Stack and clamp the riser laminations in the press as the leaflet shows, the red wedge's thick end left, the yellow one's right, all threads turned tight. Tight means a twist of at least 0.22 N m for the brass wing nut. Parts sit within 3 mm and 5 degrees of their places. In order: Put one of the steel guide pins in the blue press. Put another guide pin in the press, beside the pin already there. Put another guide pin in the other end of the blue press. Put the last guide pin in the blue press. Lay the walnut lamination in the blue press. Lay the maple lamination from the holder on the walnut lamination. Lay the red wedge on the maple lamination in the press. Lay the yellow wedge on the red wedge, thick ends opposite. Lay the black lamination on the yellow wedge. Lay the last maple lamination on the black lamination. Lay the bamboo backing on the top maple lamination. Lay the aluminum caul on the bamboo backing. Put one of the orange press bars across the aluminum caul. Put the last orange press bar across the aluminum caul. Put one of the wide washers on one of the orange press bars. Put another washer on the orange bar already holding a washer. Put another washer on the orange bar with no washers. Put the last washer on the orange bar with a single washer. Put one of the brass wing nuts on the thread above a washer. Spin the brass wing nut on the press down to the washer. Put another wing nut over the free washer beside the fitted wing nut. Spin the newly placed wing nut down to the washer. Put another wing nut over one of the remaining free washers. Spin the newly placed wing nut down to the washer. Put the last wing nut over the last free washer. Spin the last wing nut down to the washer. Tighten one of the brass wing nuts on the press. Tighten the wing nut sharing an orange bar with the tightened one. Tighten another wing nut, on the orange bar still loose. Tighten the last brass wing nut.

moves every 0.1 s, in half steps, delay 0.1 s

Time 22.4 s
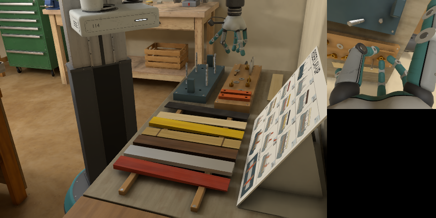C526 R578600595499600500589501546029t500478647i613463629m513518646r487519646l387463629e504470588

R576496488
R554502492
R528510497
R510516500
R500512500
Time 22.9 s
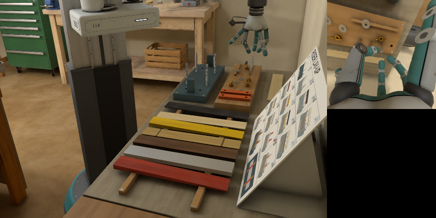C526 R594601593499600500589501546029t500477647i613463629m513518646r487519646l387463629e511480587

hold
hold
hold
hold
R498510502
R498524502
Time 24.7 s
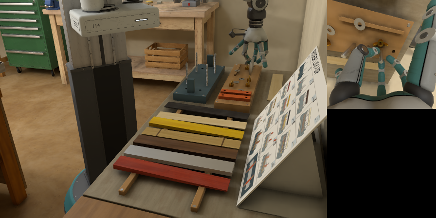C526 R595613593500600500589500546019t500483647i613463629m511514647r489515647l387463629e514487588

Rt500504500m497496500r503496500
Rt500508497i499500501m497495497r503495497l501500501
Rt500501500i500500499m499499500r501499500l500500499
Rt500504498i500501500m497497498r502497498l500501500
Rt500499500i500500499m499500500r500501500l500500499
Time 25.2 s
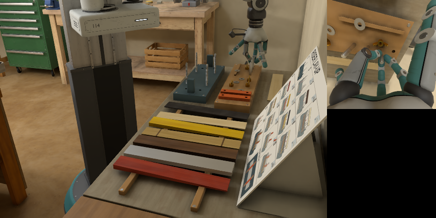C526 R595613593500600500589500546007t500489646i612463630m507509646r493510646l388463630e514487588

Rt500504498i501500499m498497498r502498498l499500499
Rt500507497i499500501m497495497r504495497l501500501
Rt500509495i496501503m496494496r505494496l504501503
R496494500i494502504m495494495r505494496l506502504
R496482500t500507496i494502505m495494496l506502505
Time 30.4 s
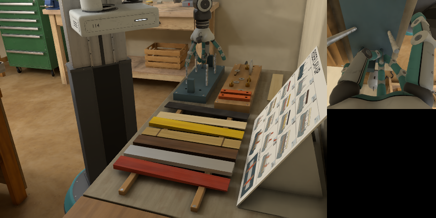C526 R539613604501600500463500593006t500490646i593470644m507509646r493509646l407470643e494459595

Rt500499500i501500499m500501500r500501500
Ri502499499m501501500r499501500
Rt500499500m501501500r499501500
Rm501501500r499501500
Rt500497500m502503500r498503500
Rt500493500i506498496m504506500r496506500l494498496
Rt500492500i512496492l489496492
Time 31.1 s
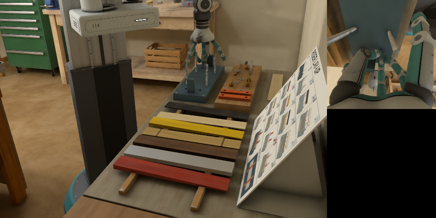C526 R539613604501600500463500593012t500487646i595469642m509511646r491511646l405469643e494459595

Ri513496491l488496491
Ri512496491l488496491
Ri507498494l492497493
R498496500i505498496l494498495
R498482500
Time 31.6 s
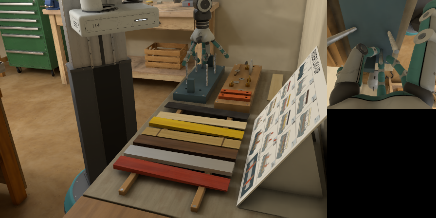C526 R539613604501600500463500593024t500479646i611464631m512516646r488516646l390464631e494459595

R500464500t500498500i503499497m502502500r499502500
R504446496500502500500i502500498
R512436490500506500500i501500499
R539434473500514502500
R567442458500524502500
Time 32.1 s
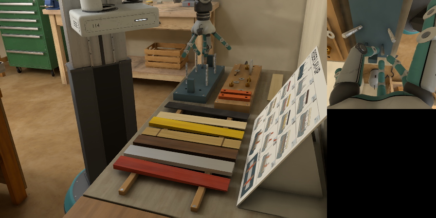C526 R542601603501600500467500594028t500478646i613464629m513518646r487518646l388463629e486452591

R590464445500534500500
R600486437500538500500
R602504433500540500500
R602514435498540500500
R596516439498536500500
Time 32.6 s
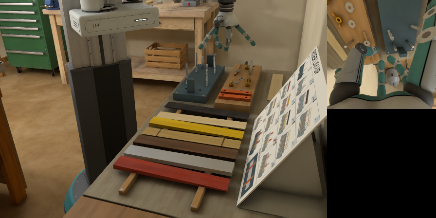C526 R565595588500600500496500600029t500477646i613464629m514518646r487518646l388463629e494458585

R586514447500532500500
R565514458500526498500
R545516469498518498500
R524518485498510498500
R508518494
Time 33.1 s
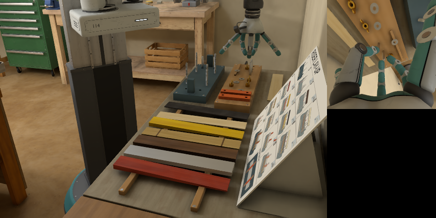C526 R586600575499600500523500597029t500477646i613464629m514518646r487518646l388463629e507473579

R500510500
hold
hold
hold
hold
R496512502500502498500
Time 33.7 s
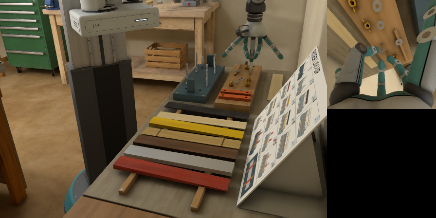C526 R588603574499600500525501597029t500477646i613464629m514518646r487518646l388463629e508476578

R496524502
R496532502
R498534502
R496532502
R498522500
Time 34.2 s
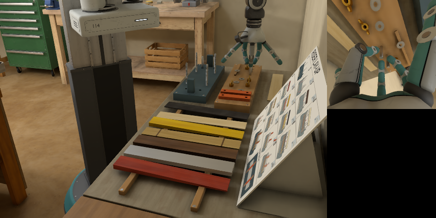C526 R588610575500600500526500597029t500477646i613464629m514518646r487518646l388463629e510479578

R498510500
hold
hold
Rt500503500m498498500r502498500
Rt500506500m496495500r504495500
Rt500509500m494492500r506492500
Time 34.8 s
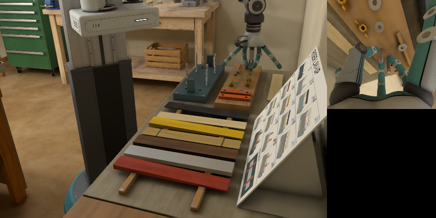C526 R588613575500600500526500597027t500479646i613464629m513517646r487517646l388463629e511481578

Rt500503499m498498499r501498499
Rt500513493i496501503m493490494r507490494l504501503
Rt500501500i500499500m499499500r501499500l499500500
Rt500501502i501500499m499499502r501499502
Rt500500499i501500499m499499499r501499499l499500499
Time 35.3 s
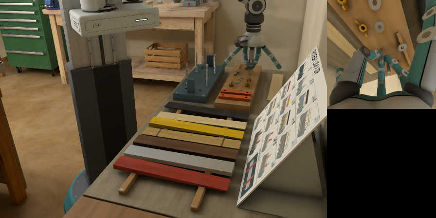C526 R588613575500600500526500597009t500488644i612463630m508510645r492510645l389464631e511481578

Rt500516490i497501503m491487491r509487491l504501504
Rt500526481i495502505m485479483r515479483l506502505
Ri494502505m486481485r514482485l506502505
Ri494502505m486481484r514482484l506502505
Rt500522484i494502504m487482485r513482485l506502505
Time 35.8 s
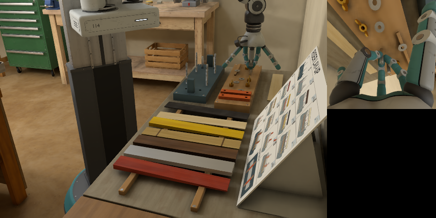C526 R588613575500600500526500597004t500491643i607465635m506508645r494508644l393465634e511481578

Rt500520486i495501503m488483486r512483487l506502504
Rt500519487i496501502m488484487r511484487l506502504
Rt500518488i494502504m489485488r511485488l506502504
Rt500517488i493502504m489486488r510486488l507502504
R496488500t500516489m490487490r510487490
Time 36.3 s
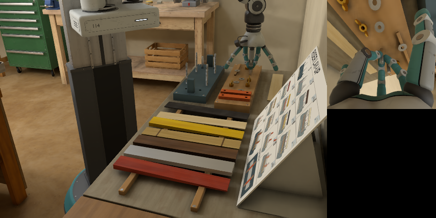C526 R588613575500600500526500597004t500491644i599468640m506508645r494508645l401468640e511481578

R496472500r509488490
R494454498500504500500t500515490i496501502m491488491r509488491l504501502
R484442494500510500500i496501502l504502502
R463444481500524500500t500514491
R433458462500546500500i498501501r508489491l503501501
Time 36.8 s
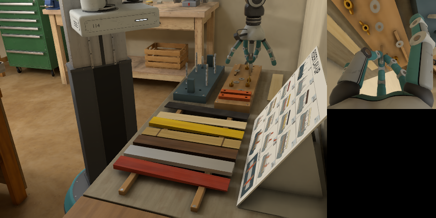C526 R585603573501600500531500595004t500491644i591470644m506509645r494509645l409470644e506472577

R408472445502564500500
R396476437502574500500t500513491i499501500m492489491
R394476437500578502500m492489492r508489492
R394476437500578502500
R392478437500578502500
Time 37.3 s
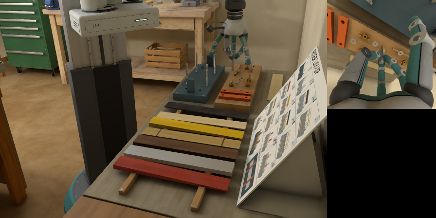C526 R560596558501600500582499557004t500490644i589471645m506509645r494508645l411471645e490456570

R392482437500576502500
R402500441500570502500
R417526451500558502500
R439542464498544502500
R459542477498530500500
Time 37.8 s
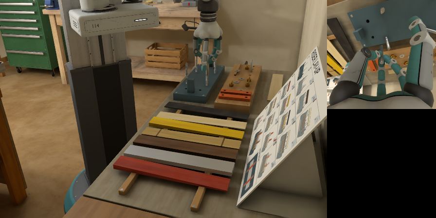C526 R534597542500600501600500496004t500490644i589471645m506509645r494509645l411471645e481451563

R474536487500518500500
R484528494
R494518498
R498506500498500500500
R498498502
